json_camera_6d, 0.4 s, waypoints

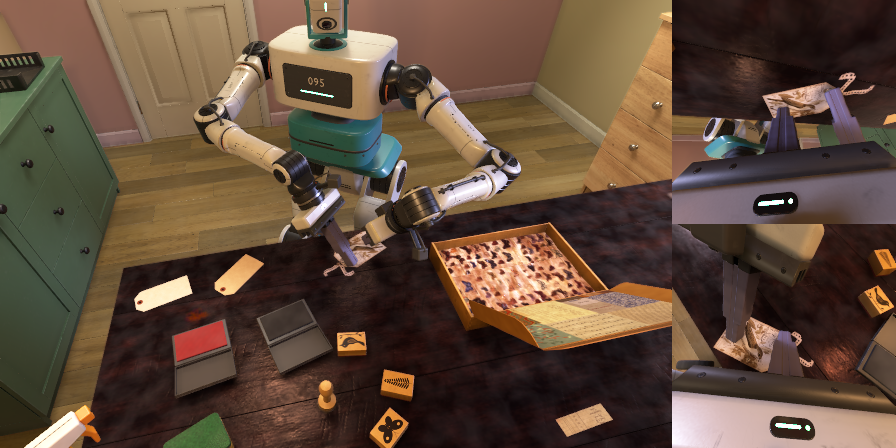R 34 85 948, 51 80 32, -53 59 -61, 0. L 80 36 1001, -31 27 91, -82 40 -41, 0. Camera 732, -2 -73 -69
{"right": {"position": [0.034, 0.085, 0.948], "rotation": [0.678, -0.144, -0.721, -0.528, 0.587, -0.614], "gripper": 0.000}, "left": {"position": [0.080, 0.036, 1.001], "rotation": [0.477, 0.873, -0.098, -0.820, 0.403, -0.406], "gripper": 0.000}}

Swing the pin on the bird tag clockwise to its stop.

{"right": {"position": [0.031, 0.095, 0.946], "rotation": [0.523, -0.003, -0.852, -0.755, 0.462, -0.465], "gripper": 0.000}, "left": {"position": [0.080, 0.042, 1.006], "rotation": [0.483, 0.870, -0.101, -0.819, 0.408, -0.402], "gripper": 0.000}}
